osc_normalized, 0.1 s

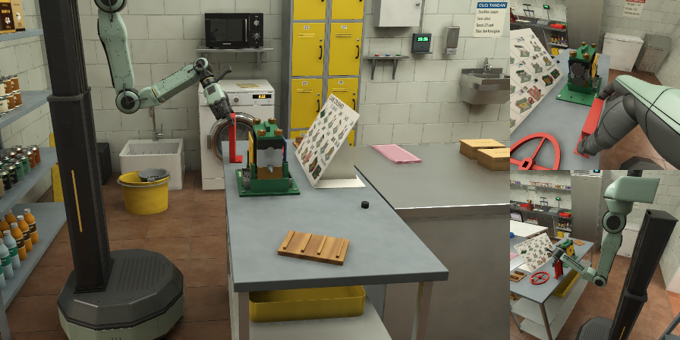R 535 -130 1028, 47 -8 -88, -16 -99 0, 64, tips 19 -2 149, 20 111 150, 8 53 90, -13 48 79. Base. Camera 378 -1971 1460, 13 93 -33, 99 -14 0

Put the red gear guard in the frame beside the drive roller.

[-0.001, 0.000, -0.002, 0.000, 0.000, 0.000, -0.02, 0.001, 0.015, 0.000, 0.000, -0.020, 0.000, 0.000, 0.000, 0.000, 0.000, 0.000, 0.000, 0.000, 0.000, 0.000]
